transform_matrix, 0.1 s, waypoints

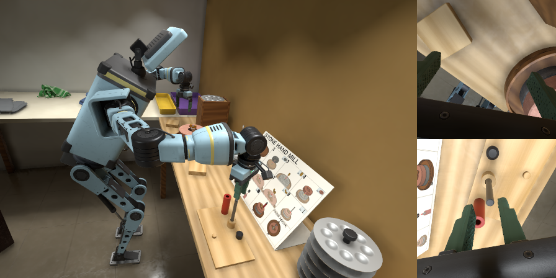R 504 -579 975, -1 0 -100, -79 -62 0, 30. L 380 311 965, 0 0 -100, 61 -80 0, 110. Base. Camera 230 -1137 1476, 21 87 -45, 98 -18 11
right matrix: 0.619 -0.785 -0.006 0.504 -0.785 -0.619 0.002 -0.579 -0.005 0.003 -1.000 0.975; gripper: 0.030
left matrix: 0.796 0.606 0.003 0.380 0.606 -0.796 -0.001 0.311 0.002 0.002 -1.000 0.965; gripper: 0.110
base: 0.000 0.000 0.000

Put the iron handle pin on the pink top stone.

right matrix: 0.607 -0.795 -0.007 0.504 -0.795 -0.607 0.005 -0.579 -0.008 0.003 -1.000 0.973
left matrix: 0.796 0.606 0.003 0.381 0.606 -0.796 0.000 0.310 0.002 0.002 -1.000 0.965
